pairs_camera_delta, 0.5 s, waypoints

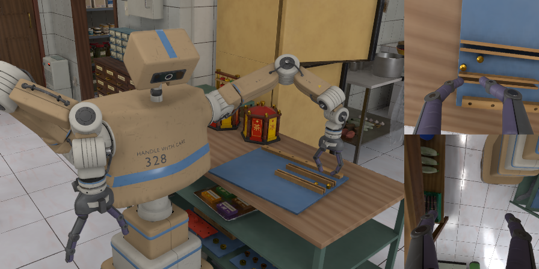R -245 257 946, -1 92 38, 73 -25 64, 126, tips 0 -74 146, 0 74 147. L 485 140 1548, -2 92 39, -80 -25 54, 29, tips 0 23 146, 0 -23 147. Base. Camera 790, 1 -92 -38

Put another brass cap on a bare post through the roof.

R: position x=+0 y=+0 z=+0 rotation rx=+0.1 ry=+0.0 rz=-0.1 | L: position x=+9 y=+29 z=-9 rotation rx=-0.6 ry=+0.4 rz=-0.3 grip=+1 thumb thumb_x=+0 thumb_y=+0 thumb_z=+0 index index_x=+0 index_y=+1 index_z=+0 | base forward=+1 left=+0 turn_left=+0.0
